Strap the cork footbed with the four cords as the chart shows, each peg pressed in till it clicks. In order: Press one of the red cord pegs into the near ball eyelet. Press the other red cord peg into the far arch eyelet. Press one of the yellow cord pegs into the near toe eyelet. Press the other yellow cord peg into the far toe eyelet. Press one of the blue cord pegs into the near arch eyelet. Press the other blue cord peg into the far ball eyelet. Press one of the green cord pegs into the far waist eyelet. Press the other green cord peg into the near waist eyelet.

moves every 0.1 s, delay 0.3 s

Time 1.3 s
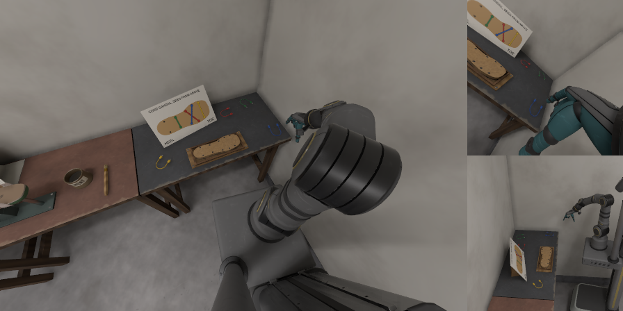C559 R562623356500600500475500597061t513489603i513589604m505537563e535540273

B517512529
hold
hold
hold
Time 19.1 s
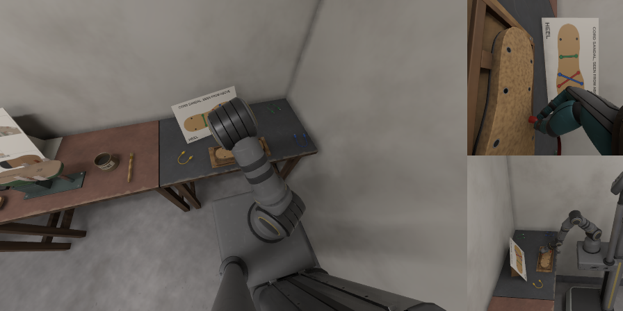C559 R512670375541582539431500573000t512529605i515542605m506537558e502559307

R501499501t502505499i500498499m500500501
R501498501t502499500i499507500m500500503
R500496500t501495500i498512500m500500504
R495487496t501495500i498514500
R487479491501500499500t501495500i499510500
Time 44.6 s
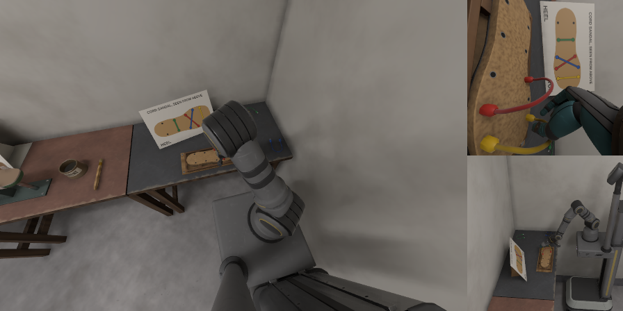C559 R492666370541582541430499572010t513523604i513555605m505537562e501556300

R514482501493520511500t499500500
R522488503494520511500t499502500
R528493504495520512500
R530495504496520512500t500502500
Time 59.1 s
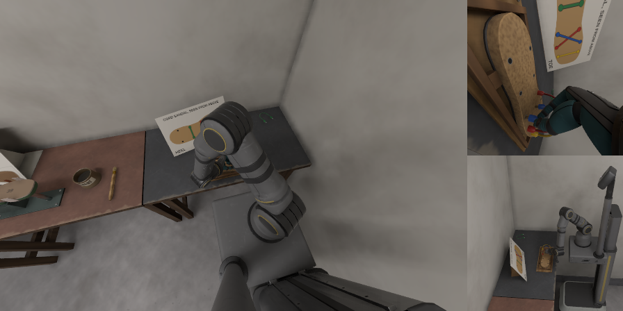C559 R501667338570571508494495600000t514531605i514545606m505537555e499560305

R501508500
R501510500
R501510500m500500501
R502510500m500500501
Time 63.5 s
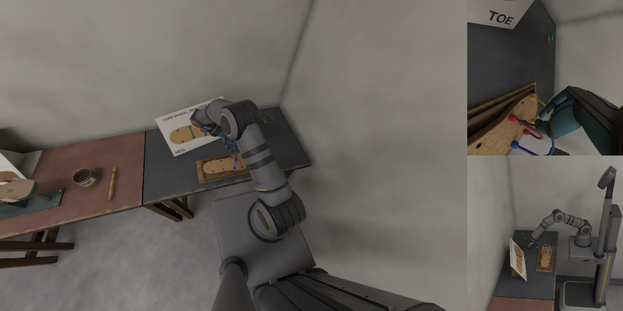C559 R500659356526576441590503544000t513530603i514548604m505536561e507573323

R506502497502523496500
R506502497501523496500e512509510
R506503496501523496500e517509512
R506503496501523495500e521510513
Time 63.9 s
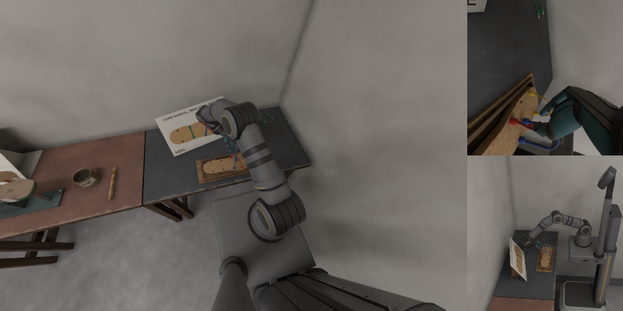C559 R502660356512578438599498517007t513525604i513553605m505537562e507577326

R506503496501523495500e523510513
R505503496501523495500e525510512
R505504496500523496500e526511511
R504504496500523496500e526512511
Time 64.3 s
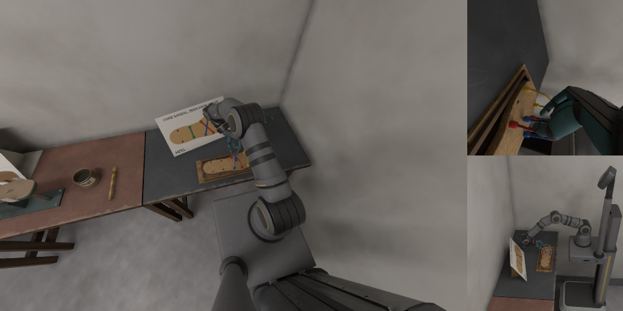C559 R503661354499579438599492488008t513525604i513553605m505537562e512580330

R504504495499523496500e527512510
R503504495499523495500e528512508
R503504495498523495500e529513507
R502505495498521496500e528512505
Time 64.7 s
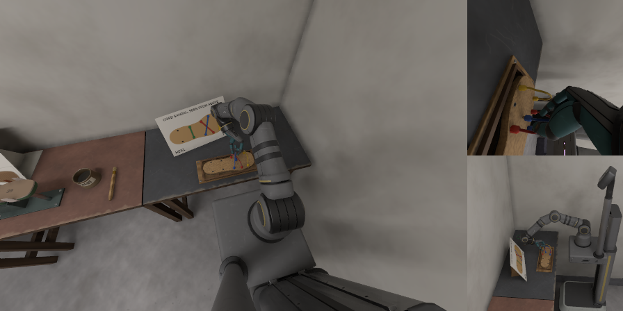C559 R504663353486580441591487461008t513525604i513553605m505537562e521584334

R501508493499514498500e523510504
R499511492e516510503
R499509494
hold
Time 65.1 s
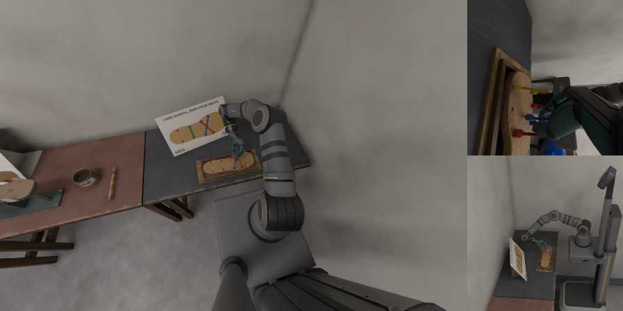C559 R505664351475580445576481438008t513525604i513553605m505537562e531588336

hold
hold
hold
hold
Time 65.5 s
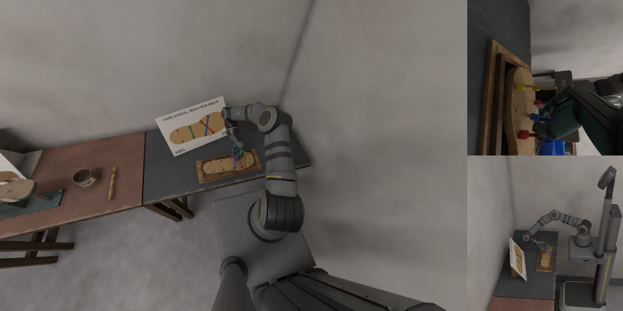C559 R504667349473580446572480434008t513525604i513553605m505537562e535590337

R500499499
hold
hold
hold
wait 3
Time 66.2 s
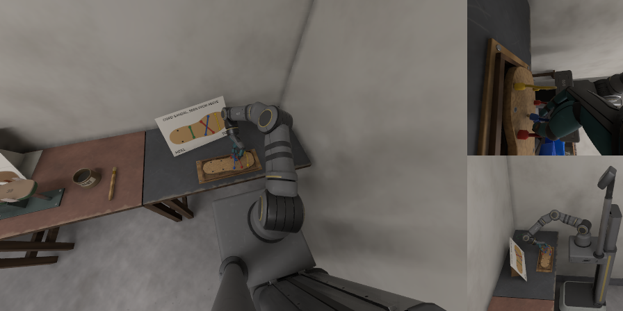C559 R504667349473580446572480434008t513525604i513553605m505537562e535590337

R500499500t500501500i500499500
R499499500t500505500i500496500
hold
Ri500496500
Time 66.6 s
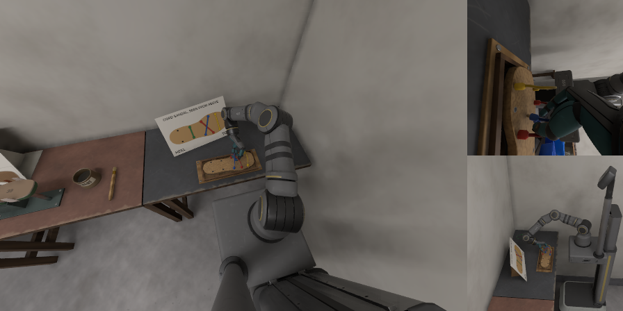C559 R504667349473580446572480434008t513525604i513553605m505537562e535590337

Rt500504500i501495500
Rt500504500
Rt500504500i501495500
Rt500505500i500499500
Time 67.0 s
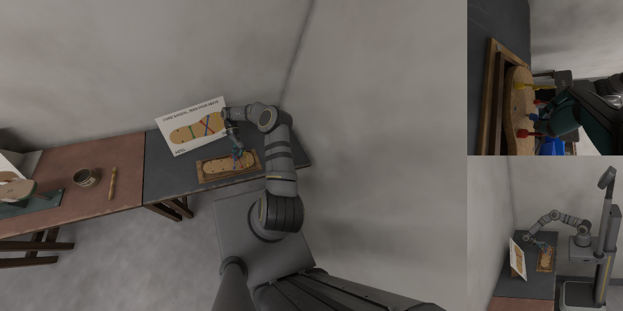C559 R504667349473580446572480434002t513529604i513550605m505537562e535590337

Rt500503499i500496499
Rt501508497i501491497m500500498
Rt501508497m500500497
hold
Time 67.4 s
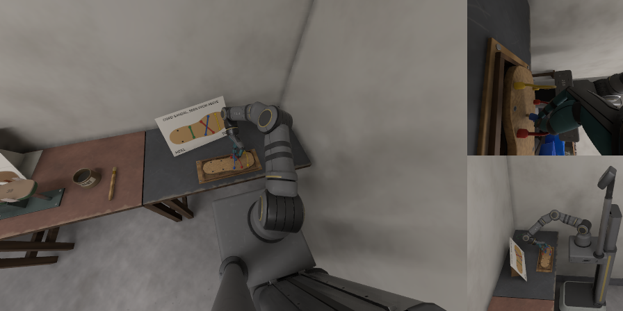C559 R504667349473580446572480434000t512532605i514547606m505537562e535590337

Rm500500497
hold
Rm500500497
hold
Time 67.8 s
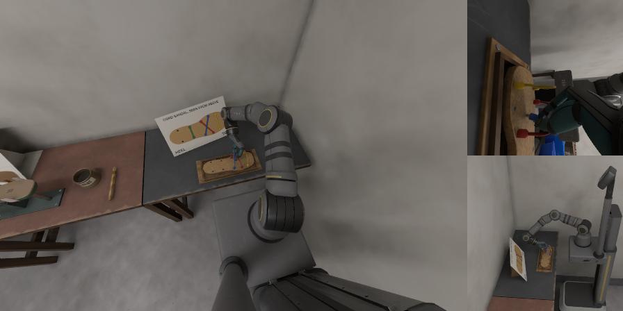C559 R504667349473580446572480434000t512532605i514546606m505537559e535590337

Rm500500498
R501499500500499500500
R501497502500495501500
R502495503501489502500
R502495505502483503500
R502496506502479503500
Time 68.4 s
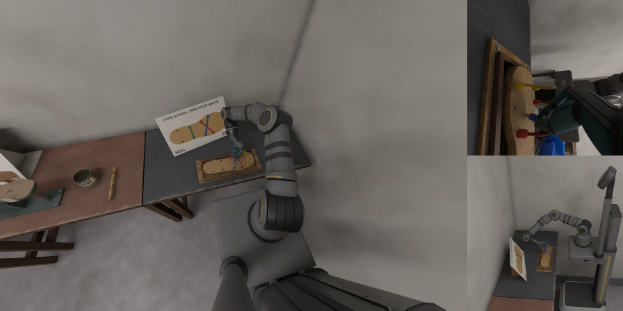C559 R504667349473580446573480434000t512532605i514546606m505537556e535590337

R501497507502478503500
R501497508501477504500m500500501
R501497508501477504500
R502498507501477504500
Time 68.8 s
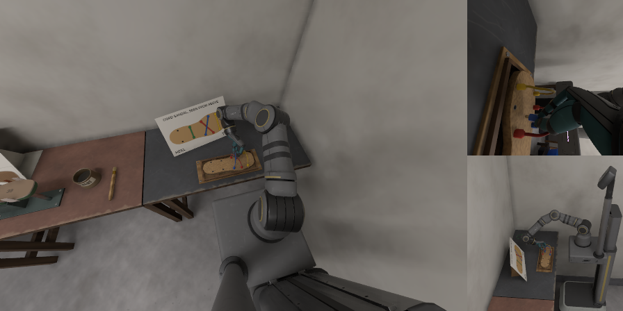C559 R505665351482580443585484450000t512532605i514546606m505537556e532589337

R502499507501477504500
R501499507500477504500
R501499508500477504500
R501500508500477504500t501509497i502491497
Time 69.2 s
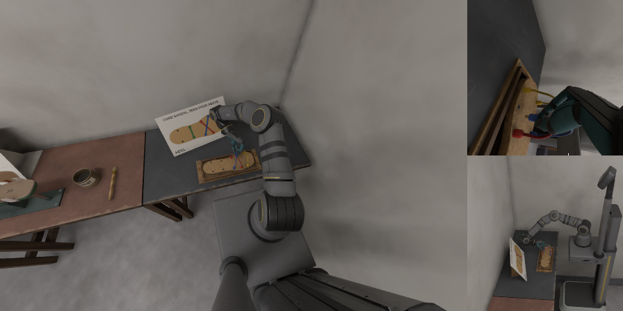C559 R506665353494580440596489476000t512532605i514546606m505537557e529588336

R502500507500477504500t501510496i502489496m500500499
R502499507499478504500t501512496i502488496
R502499507499478504500t501513496i502487495m500500498
R501500507499479504500t501508497i501492497m500500499
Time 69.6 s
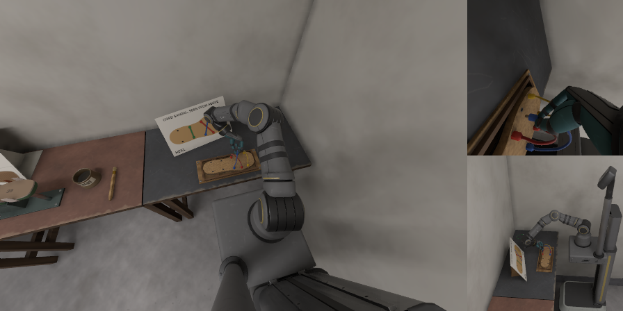C559 R507665356507580440600494504000t513532605i514545606m505537557e526586336

R501500505499485503500
R501500502500492501500m500500501
hold
Rm500500502
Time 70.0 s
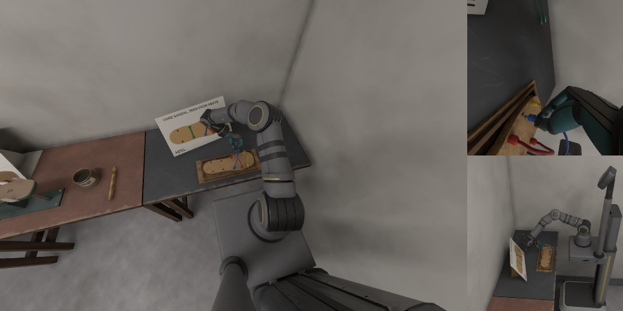C559 R507665358519580443595499530000t513532605i514545606m505537555e526583335

hold
hold
R502501499500500498500
R503503498501500496500
R502504498
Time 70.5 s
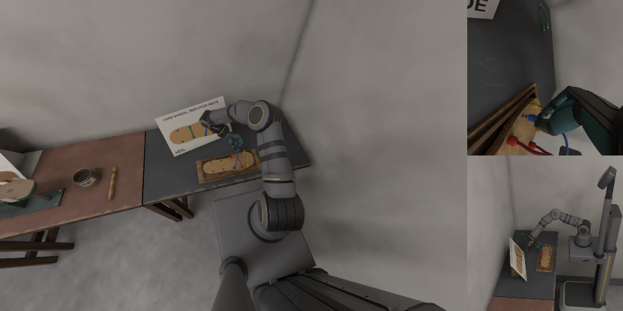C559 R507665359521580444594499534000t513531604i514545605m505537557e526582334

R501504499
R500503500
R501503500
R500503501
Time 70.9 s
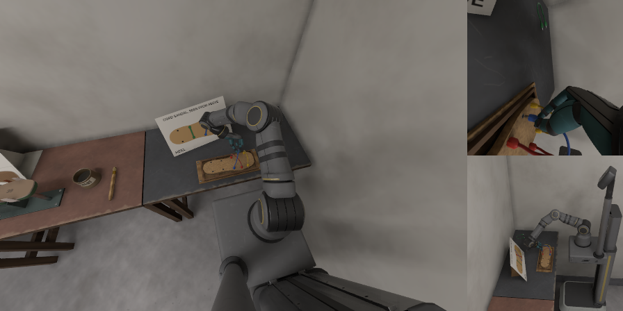C559 R508666358524580444594496534000t513531604i514545605m505537557e525583334

R498504502
R498504503
R498505502t501509498
R499507501
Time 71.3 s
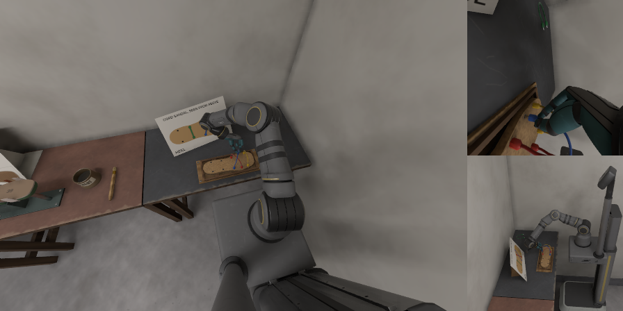C559 R508667358524580444594496534000t513532604i514545605m505537557e524584335

R499508500500500500500
R500509500
R500510500
R501510500
